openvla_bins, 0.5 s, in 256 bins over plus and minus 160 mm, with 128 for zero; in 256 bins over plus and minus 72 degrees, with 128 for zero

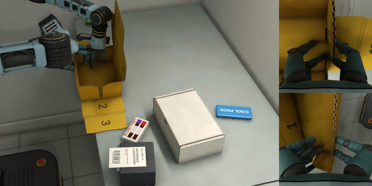R -241 -113 1510, 41 62 67, -90 41 16, 40, tips 19 -28 112, 19 28 112, -19 28 112, -19 -28 112. L -194 -143 1609, -19 74 64, -17 -67 72, 38, tips 19 24 132, 19 -31 132, -19 -6 124, -19 8 124. Base. Camera 1003, -1 -73 -68

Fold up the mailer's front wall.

128 128 128 128 128 128 91 128 128 128 128 128 128 128 128 128 128 128 128 128 128 128 128 128 128 0 128 109 123 128 147 121 128 128 128 128 128 128 128 128 128
